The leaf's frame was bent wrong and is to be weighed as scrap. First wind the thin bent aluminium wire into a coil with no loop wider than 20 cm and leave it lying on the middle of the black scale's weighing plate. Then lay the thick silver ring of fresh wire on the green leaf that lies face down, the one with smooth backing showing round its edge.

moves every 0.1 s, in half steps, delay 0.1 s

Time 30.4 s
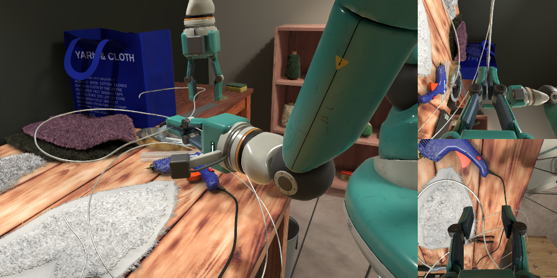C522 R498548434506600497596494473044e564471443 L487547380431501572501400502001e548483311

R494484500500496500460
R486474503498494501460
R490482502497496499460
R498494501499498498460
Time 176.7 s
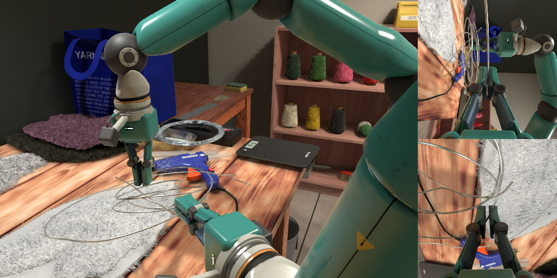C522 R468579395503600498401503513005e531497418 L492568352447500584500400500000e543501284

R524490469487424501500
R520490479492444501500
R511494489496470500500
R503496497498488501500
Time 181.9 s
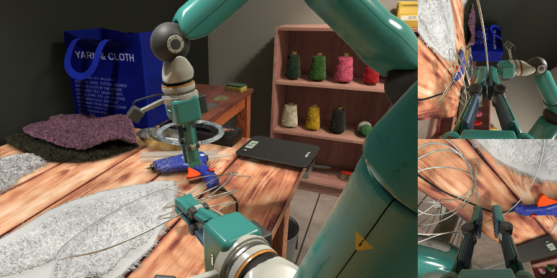C522 R490576411512599501460504591016e543483430 L492568352447500585500400500000e543501284

hold
hold
hold
hold
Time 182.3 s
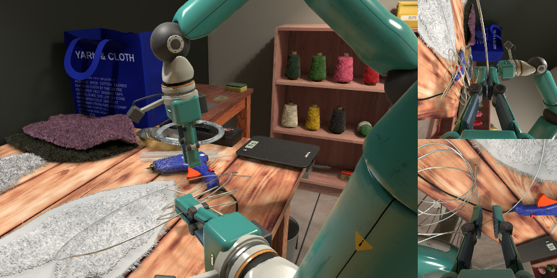C522 R490576411512599501460504591016e543483430 L492568352447500585500400500000e543501284

hold
hold
hold
hold
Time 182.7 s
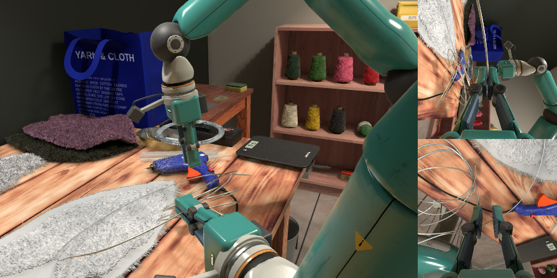C522 R490576411512599501460504591016e543483430 L492568352447500585500400500000e543501284

R495484504500502500500
R487470511
R481452518501502502500
R481442516500510500500
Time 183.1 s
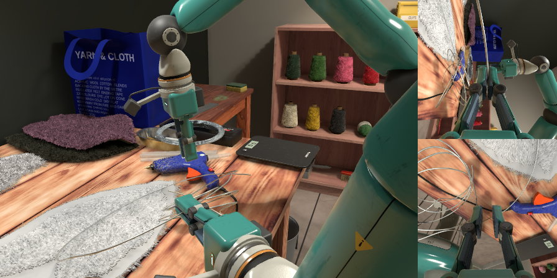C522 R489573412512599501461504592016e544483431 L492568352447500585500400500000e543501284

R500456494499548498500
R520480469499586496500
R532492455497604493500
R534494455497608488500
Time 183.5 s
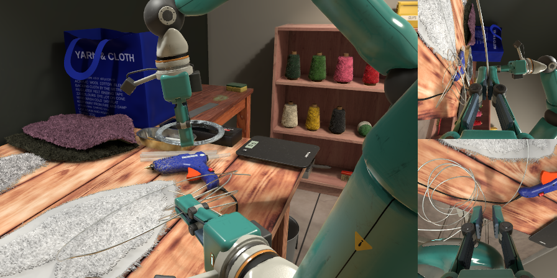C522 R489564409513599495505505600016e546480431 L492568352447500585500400500000e543501284

R534494455499608486500
R534494455500606483500
R534494455498606479500
R534494455499606475500
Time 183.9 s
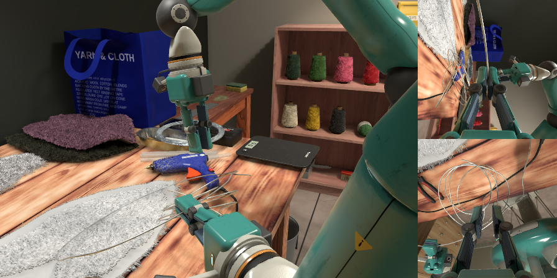C522 R497563399515597482576500565016e549477431 L492568352447500585500400500000e543501284

R534498455500602472500
R536504454500594472500
R535524458500568478500
R534544465501540487500
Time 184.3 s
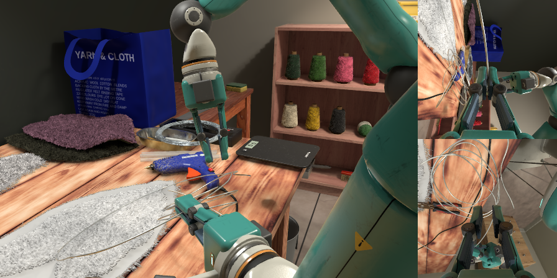C522 R504565389517594470598482498016e552475431 L492568352447500585500400500000e543501284

R527544475500518494500
R518532485
R510516494
hold
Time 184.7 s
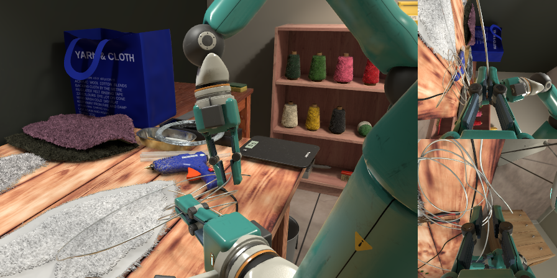C522 R509574384517593468596477486016e551476429 L492568352447500585500400500000e543501284

hold
hold
R500496500500500500484
hold
hold
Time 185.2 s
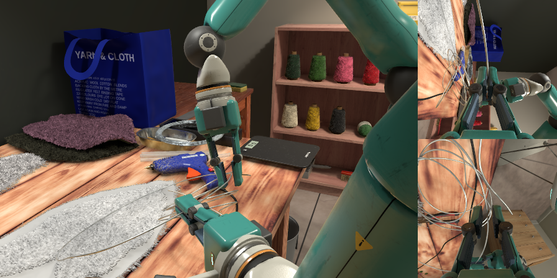C522 R509574384517593468596478486015e550476429 L492568352447500585500400500000e543501284

hold
R501498502
hold
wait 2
L502496499500500500514
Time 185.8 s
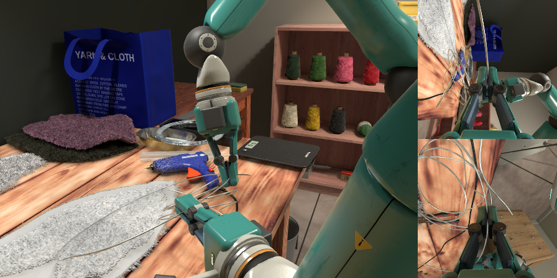C522 R509574384517593468596477486001e550476429 L492568352447500585500400500000e543501284

hold
hold
hold
hold
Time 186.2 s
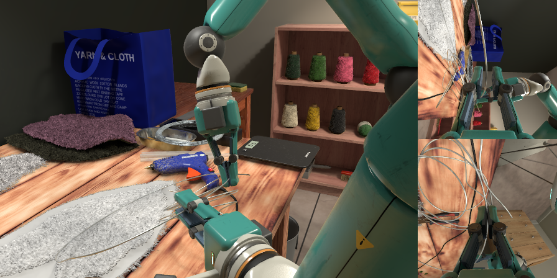C522 R509574384517593468596477486001e550476429 L492568352447500585500400500014e543501284

hold
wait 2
R496500517499486503500
R490502534497472503500
R479502551498460505500 L500498500
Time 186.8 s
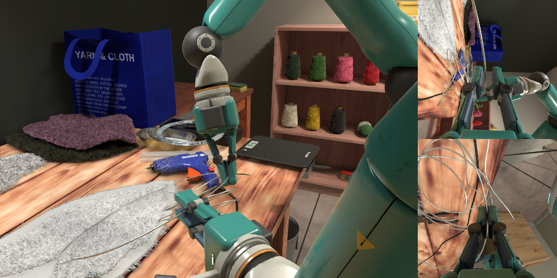C522 R508574386518593469597479493001e550477430 L492568352447500585500400500014e543501284

R467504564502450510500
R459504565503444512500
R451504560503444514500
R442504555502446516500
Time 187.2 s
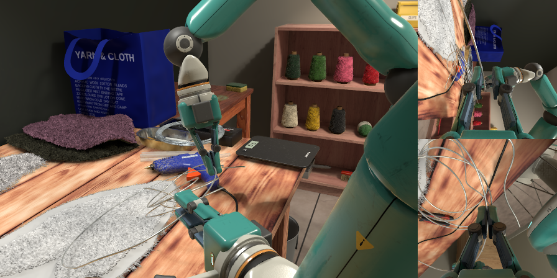C522 R500575400522595477594486530001e546481433 L492568352447500585500400500014e543501284

R435504547502446516500 L502496499
R427504539500446517500
R424502530498444518500 L500496500
R419504519498444518500 L500496500
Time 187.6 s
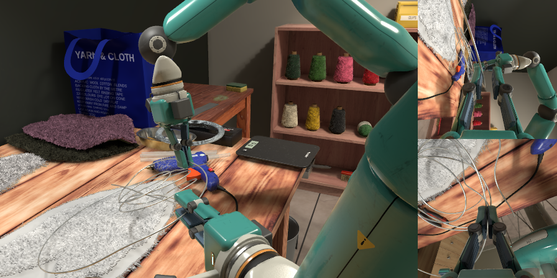C522 R487576409518597485579495561001e539488433 L492568352447500585500400500015e544501284

R420504510497446514500
R435504504495456510500 L502496499
R454502499497470508500
R478500498498484505500
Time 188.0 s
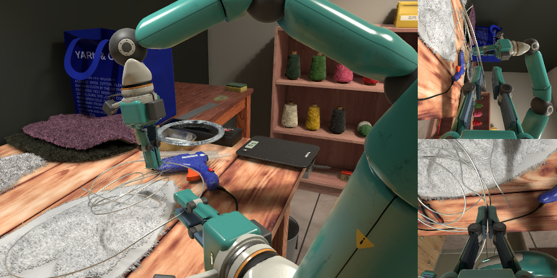C522 R469578412514598488547504588001e530499429 L492567352447500585500400500015e544500284

hold
hold
hold
hold
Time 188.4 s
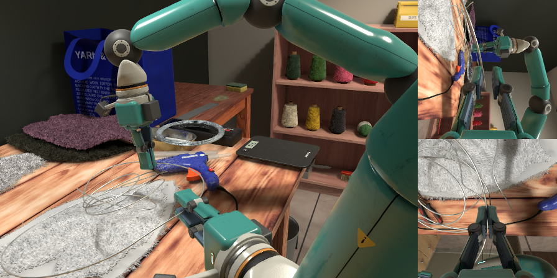C522 R467578411513598488543505590001e529502428 L492567352447500585500400500015e544500284

R500496500
L500496500500500500485
hold
L503498501
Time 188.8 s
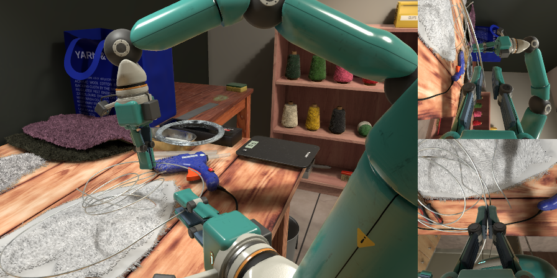C522 R467578411513598488543505590001e529502428 L492567352447500585500400500015e544500284

hold
hold
hold
hold
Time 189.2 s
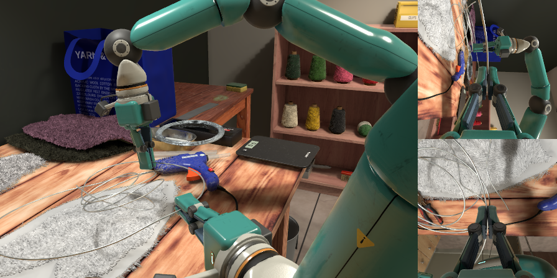C522 R467578411513598488543505590001e529502428 L492567352447500585500400500001e544501284

hold
hold
hold
hold
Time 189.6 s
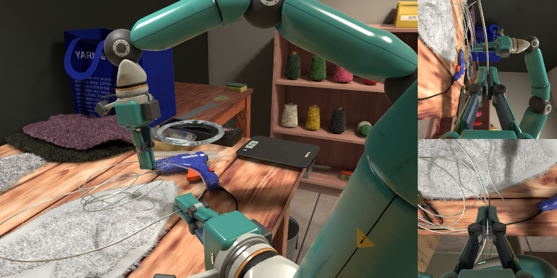C522 R467578411513598488543505590001e529502428 L492567352447500585500400500001e544501284

hold
hold
hold
hold
